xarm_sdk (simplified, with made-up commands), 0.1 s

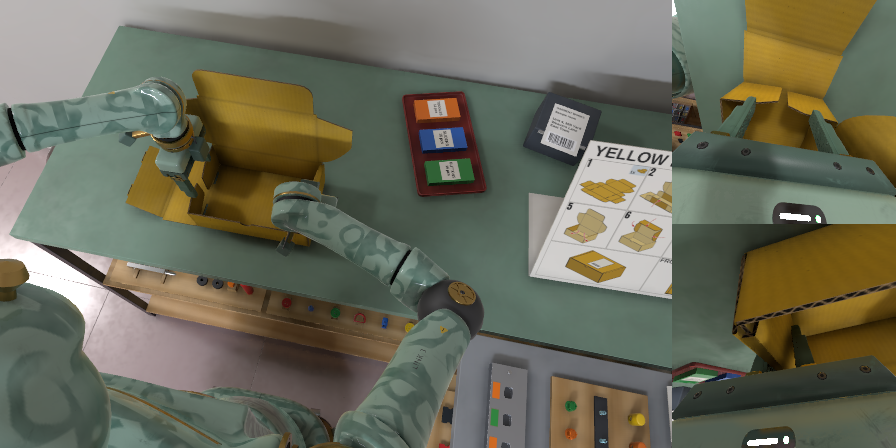R 559 -99 36, 49 2 -87, 0 100 2, 22. L 550 133 86, -2 -5 -100, 100 0 -2, 75. Base. Camera 145 -229 903, 40 8 -92, 20 -98 0
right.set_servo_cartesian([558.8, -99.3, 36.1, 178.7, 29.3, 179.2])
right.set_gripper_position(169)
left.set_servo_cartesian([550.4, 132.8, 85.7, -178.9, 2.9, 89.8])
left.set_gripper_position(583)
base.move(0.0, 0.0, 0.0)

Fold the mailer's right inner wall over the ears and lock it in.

right.set_servo_cartesian([560.5, -99.8, 33.3, 179.3, 28.8, 179.6])
right.set_gripper_position(0)
left.set_servo_cartesian([550.5, 134.0, 73.6, -177.6, 2.7, 90.1])
left.set_gripper_position(591)
base.move(0.0, -0.1, 0.0)
